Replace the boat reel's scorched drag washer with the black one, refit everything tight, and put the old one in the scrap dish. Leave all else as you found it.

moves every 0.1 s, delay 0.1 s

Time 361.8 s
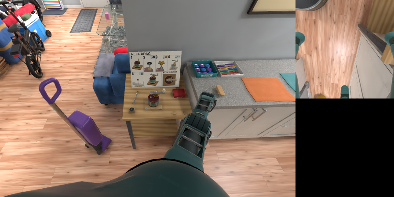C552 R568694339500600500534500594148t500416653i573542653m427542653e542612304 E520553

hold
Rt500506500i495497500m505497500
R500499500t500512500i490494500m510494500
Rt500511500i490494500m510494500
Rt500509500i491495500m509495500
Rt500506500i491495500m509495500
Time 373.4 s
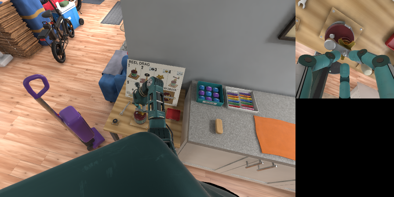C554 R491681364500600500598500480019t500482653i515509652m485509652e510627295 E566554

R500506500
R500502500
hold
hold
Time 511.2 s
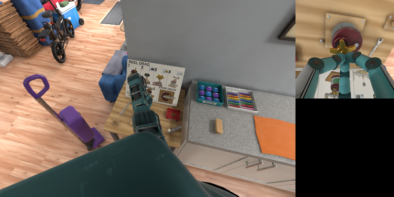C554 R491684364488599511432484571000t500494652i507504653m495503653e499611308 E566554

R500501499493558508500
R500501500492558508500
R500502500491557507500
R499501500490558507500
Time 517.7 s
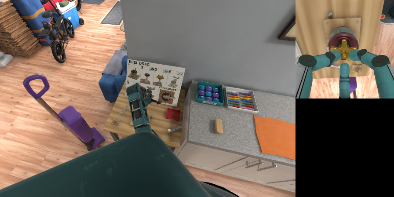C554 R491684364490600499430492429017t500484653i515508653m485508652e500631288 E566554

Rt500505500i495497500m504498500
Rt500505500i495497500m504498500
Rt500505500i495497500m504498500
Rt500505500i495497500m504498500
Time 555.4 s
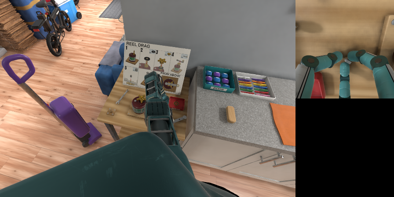C554 R518684362500600500426500568010t500488652i512507652m488507652e508607311 E566554

Rt500505500i496498500m504497500
Rt500505500i501500500m500500499
Rt500505500m499500500
Rt500501499i496498498m504498498
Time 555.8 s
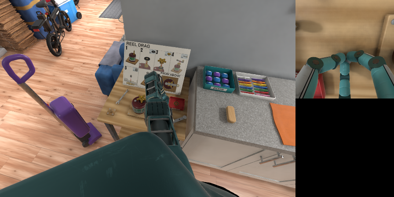C554 R518684362501600500426500568006t500494653i512507653m488507653e508607311 E566554

Rm505497498
R500501500t500500499i494497498m506497498
Rm504498499
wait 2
R503499501499498499500m504498498
R506497502499495498500
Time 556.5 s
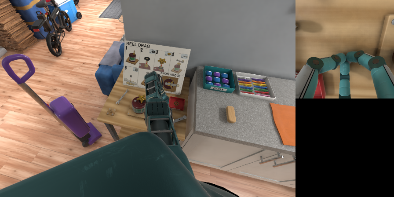C554 R518684362501600500426501567004t500493652i511506653m490506653e508606312 E566554

R508495502499492497500
R508494501499491496500
R507494501498489495500
R506495501498490495500
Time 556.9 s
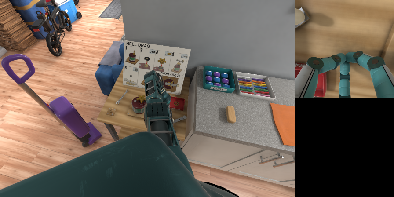C554 R521682363506600498418506557002t500493652i509505652m491505652e508608310 E566554

hold
hold
R503499499500491496500
R505498498500482491500
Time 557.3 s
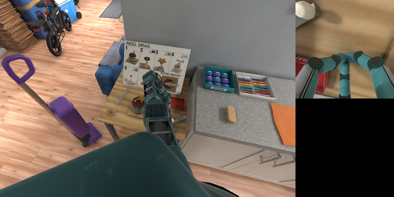C554 R523681363510599498414510549002t500493652i509505652m491505652e507610309 E566554

R503499494501477486500
R501499490504475483500
R499501485506473480500
R500501484507473480500
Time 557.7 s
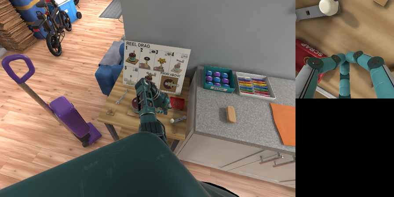C554 R525680361528596507406526523002t500493652i509505652m491505652e503622298 E566554

R500500484507473482500
R501500485506474484500
R502501486506474485500
R503500488507475485500
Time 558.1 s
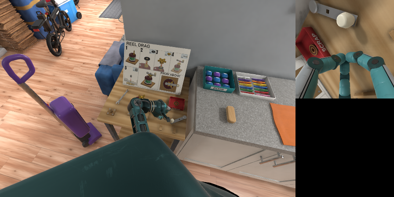C554 R525680355544584532414550488002t500493652i509505652m491505652e503641271 E566554

R503500487507476485500
R502500487507478484500
R499500487508480483500
R497501486508481483500
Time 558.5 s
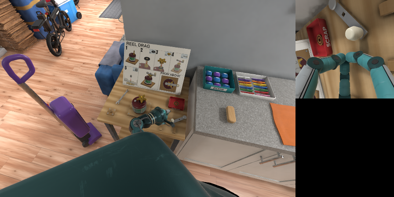C554 R526679350548569554435569470002t500493652i509505652m491505652e508647251 E566554

R496501484508483483500
R495502483508485484500
R493502482509486485500
R493503482509488486500
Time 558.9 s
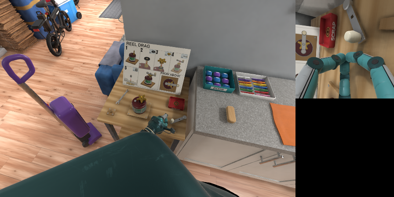C554 R524679344548551572460585467002t500493652i509505652m491505652e513648237 E566554

R493503481509490487500
R493502481508491488500
R492502482508491489500
R492502483508492490500
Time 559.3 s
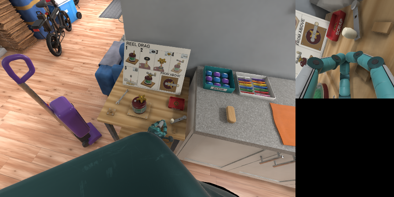C554 R521680336544533583480594473002t500493652i509505652m491505652e516648229 E566554

R492503484508494491500
R493503486507495492500
R496503492
R499503498
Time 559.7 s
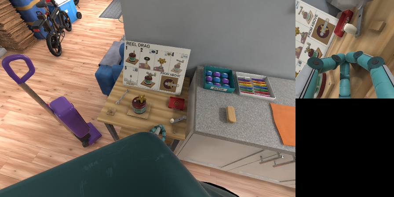C554 R518680331541521589491598481002t500493652i509505652m491505652e517648228 E566554

R500503501
R500503500
R500502500
hold
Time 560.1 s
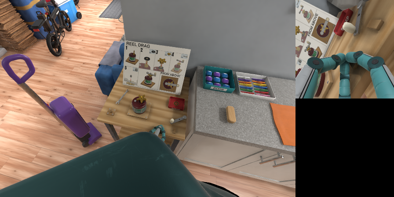C554 R518681331541521589491598481002t500493652i509505652m491505652e517648229 E566554

hold
hold
R500501500
hold
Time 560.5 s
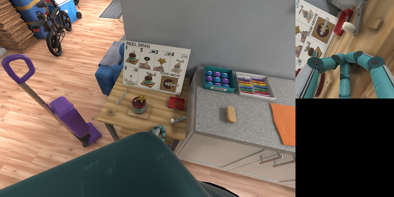C554 R518682331541521589491598481002t500493652i509505652m491505652e517648229 E566554

R500501500
hold
hold
hold
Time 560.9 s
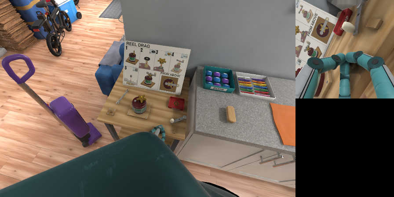C554 R518682331541521589491598481002t500493652i509505652m491505652e517648229 E566554

hold
Rt500498500i500500499m501500499
Rt500492500i504502500m496502500
Rt500489500i507504500m493504500
Rt500490501i507504501
hold
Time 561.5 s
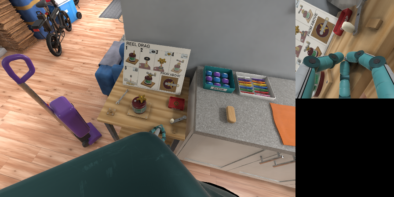C554 R518682331541521589491598481014t500485652i513508652m487508652e517648229 E566554

hold
Rm498501501
hold
R500500500
R500499500
R500498500m499501500
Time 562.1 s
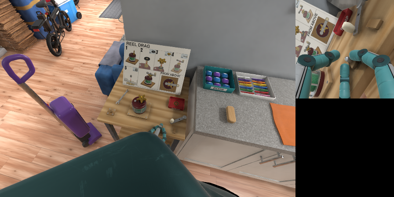C554 R518682331541521589491598481021t500481653i516509653m484509653e517648229 E566554

R500497500
R500497499m500500499
R499497497m501500500
R498494496
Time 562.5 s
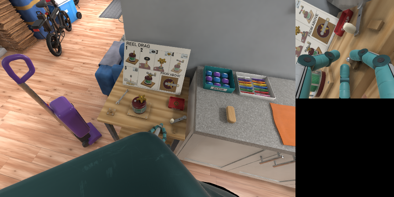C554 R518681331541521589491598481022t500481653i517510653m483510652e517648228 E566554

R498490496
R499488497
R499489497
R499493498
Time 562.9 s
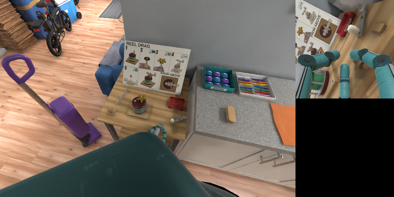C554 R517676329541521589491598481022t500481653i517510653m484509653e519647225 E566554

hold
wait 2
R500498500
R500493500e500494500
R500486500e500486500
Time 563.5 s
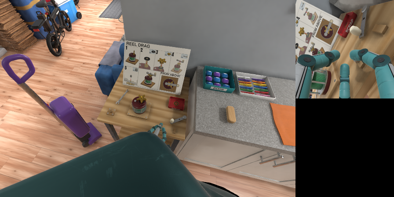C554 R517675329541521589491598481022t500481653i517510653m484509653e520647224 E566554

R500479500e500479500
R500474500e500477499
R500473500e501476498
R500475500e501477499
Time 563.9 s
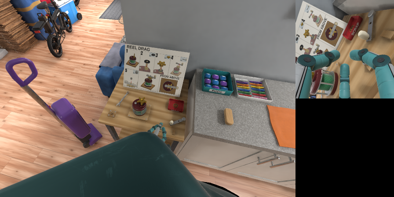C554 R517674329541521589491598481022t500481653i517510653m484509653e520647224 E566554

R501476500e500478500
R500478500e500478500
R500479500e500478500
R500478500e500478500
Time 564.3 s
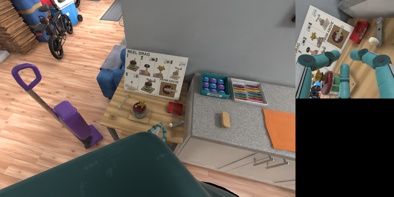C554 R517674329541521589491598481022t500481653i517510653m484509653e520646224 E566554

R500478500e500478500
R500479500e500478501
R500479500e500478501
R500480500e499478501
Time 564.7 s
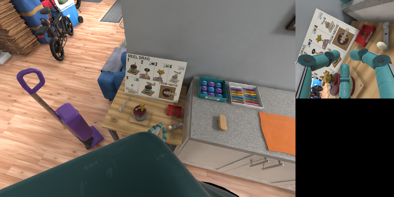C554 R517674329541521589491598481022t500481653i517510653m484509653e520646224 E566554

R500485500e498479503
R500492500
hold
hold
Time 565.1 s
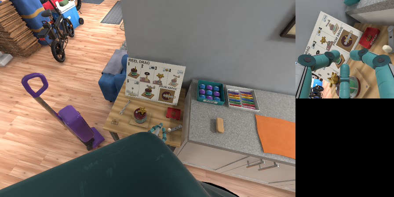C554 R517676329541521589491598481022t500481653i517510653m484509653e519647225 E566554

hold
hold
R502503502493500503500t500496500i503502500m497502500
R503506505487500507500t500492500i507504500m493504500
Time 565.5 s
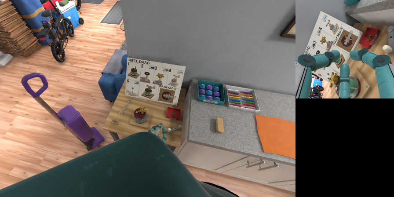C554 R517676329541524588490597478023t500480653i517510653m483510653e520647224 E566554

R504509507484500509500
R504511508485501509500
R505513509485502511500
R506514510486503513500
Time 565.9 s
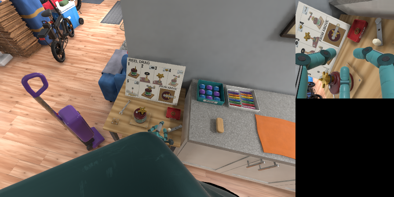C554 R519680332538545581479589460037t500473653i523513653m477513653e520647222 E566554

R506515511487505514500
R507516511487507516500
R508516511488510518500
R508516510489513519500
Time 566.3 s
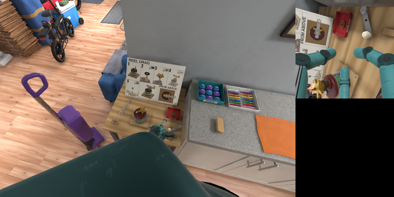C554 R522688337530569566454571446037t500473653i524514653m477513653e515648228 E566554

R508516510490516521500
R509516509491520522500
R510515509492525523500
R510514508492529523500
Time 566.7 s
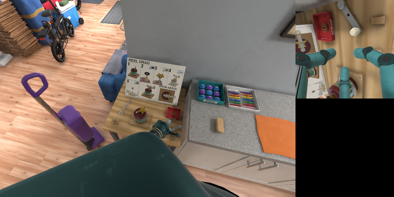C554 R525695340522585549422546456037t500473653i524514653m477513653e512648240 E566554

R509512507492533522500
R509511506492536521500
R510509506492539520500
R510508505493541519500
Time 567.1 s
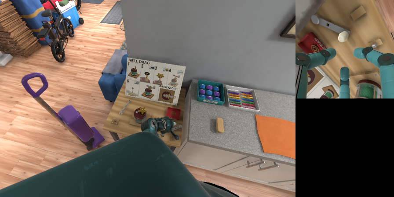C554 R528700342515594532402518492037t500473653i524514653m477513653e510647254 E566554

R510507503493543516500
R509506502492544514500
R509504502492545512500
R508503501493543511500
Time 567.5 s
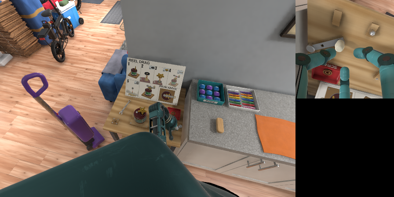C554 R532703343507599514418498557037t500473653i524514653m477513653e513638279 E566554

R508502500493540508500
R507502500493537506500
R506501500494532504500
R505501499495526503500
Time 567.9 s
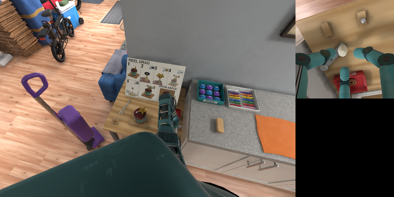C554 R535704343502600503453498588037t500473653i524514653m477513653e517629292 E566554

R503500499497515502500
R501499500499506501500
hold
hold
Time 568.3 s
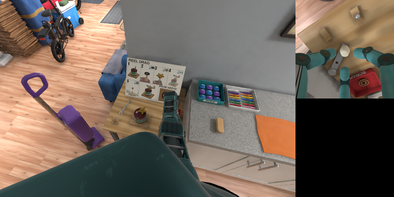C554 R536704342500600500471500596037t500473653i524514653m477513653e521622299 E566554

R500501500
R500506500e500505499
R500513500e500514499
R500520500e500522499
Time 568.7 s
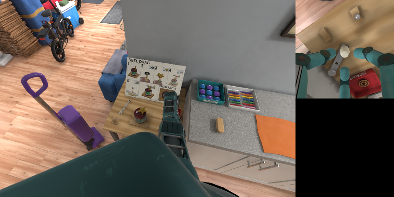C554 R536705342500600500471500596037t500473653i524514653m477513653e521622299 E566554

R500521500e500522499
R500516500e500518499
R500507500
R500502500
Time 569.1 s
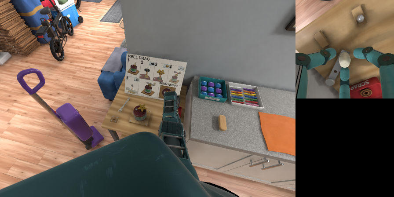C554 R536704342500600500471500596037t500473653i524514653m477513653e521622299 E566554

R500500500
hold
hold
R500501500
R500502500501500501500
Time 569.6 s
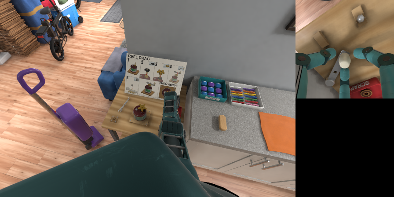C554 R536705342500600500471500596037t500473653i524514653m477513653e521622299 E566554

R500502500
R500502500
R500502500
R500501500
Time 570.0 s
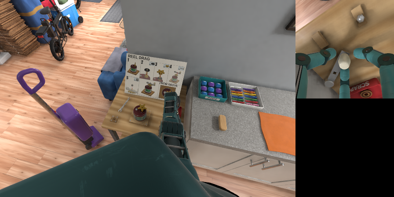C554 R536705343500600501471499596037t500473653i524514653m477513653e522622299 E566554

hold
hold
Rt500504500i497498500m503498500
Rt500506500i495497500m505497500
Rt500506500
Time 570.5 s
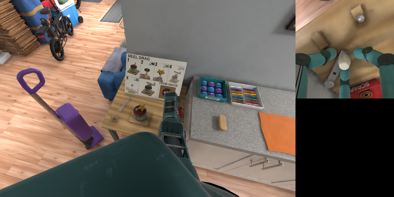C554 R536706343500600501471499596032t500476653i521512653m479512653e522622299 E566554

Rt500506500i495497500m505497500
Rt500506500i495497500m505497500
Rt500506500i495497500m505497500
Rt500506500i495497500m505497500
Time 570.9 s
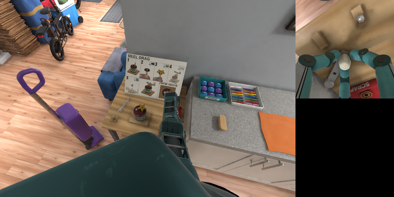C554 R536706343500600501471499596020t500483653i517510653m484509653e522622299 E566554

Ri495497500m505497500
Rt500504498i495497498m505497498
Rt500509495i489494493m511494493
Rt500513492i483490489m517490489
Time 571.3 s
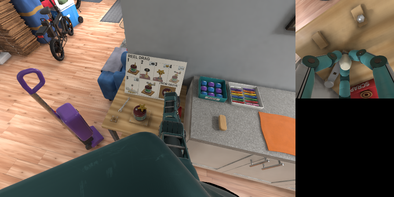C554 R536706343500600501471499596015t500485653i514508653m486508653e522622299 E566554

Rt500514492i483490489m517490489
Rt500513493
hold
hold
R500497500i484491491e500497501
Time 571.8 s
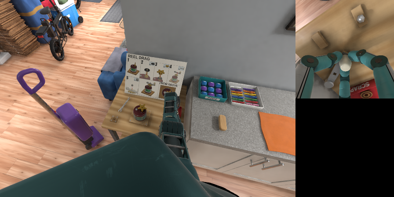C554 R536706343500600501471499596014t500486652i514508652m486508652e522622299 E566554

R500491500e500491501
R500482500e500483500
R500476499e500479499
R500475499e500476500
